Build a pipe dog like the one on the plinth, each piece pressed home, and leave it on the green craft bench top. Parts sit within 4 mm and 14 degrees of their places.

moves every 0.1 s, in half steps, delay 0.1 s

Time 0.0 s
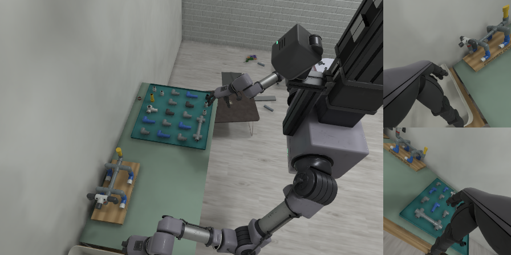C555 R547779491500600500401500517096t515488623i526605624m505606625r484606622l460602603e648717512 L455782302500600500599500483096t515512623i526395624m505394625r484394622l460398603e557753301

hold
R498500502
R495500507502502502500
R491500516505504503500
R487502525507504503500
R483504534509506502500
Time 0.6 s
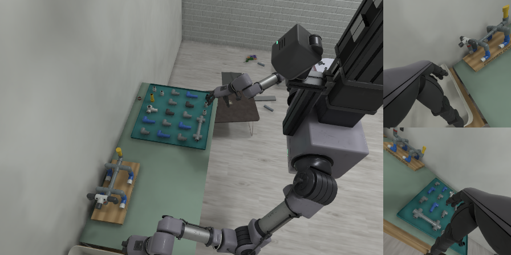C555 R546780492499600501402499518096t515488623i526605624m505606625r484606622l460602603e649720510 L455782301500600500599500483096t515512623i526395624m505394625r484394622l460398603e557753301

R480508537511508502500
R474512532511508502500
R469516527508508500500
R463520516
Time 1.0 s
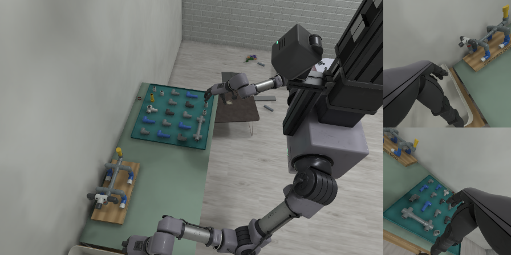C555 R540782501498600509403496524096t515488623i526605624m505606625r484606622l460602603e646739498 L455782302500600500599500483096t515512623i526395624m505394625r484394622l460398603e557753301

R455522502502500498500
R447524483499498494500
R438522462494492493500
R430516442492486493500
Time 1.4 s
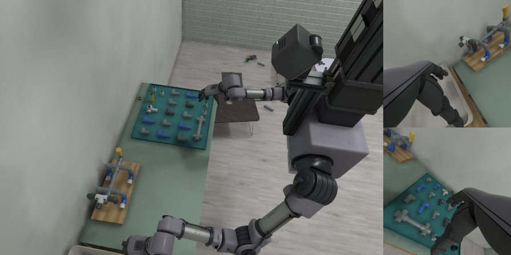C555 R532786501500600509403498524096t515488623i526605624m505606625r484606622l460602603e636753485 L456782302500600500599500483096t515512623i526395624m505394625r484394622l460398603e557753301

R425508431491482496500
R423500419489478498500
R423490413489474498500
R429482413489472498500
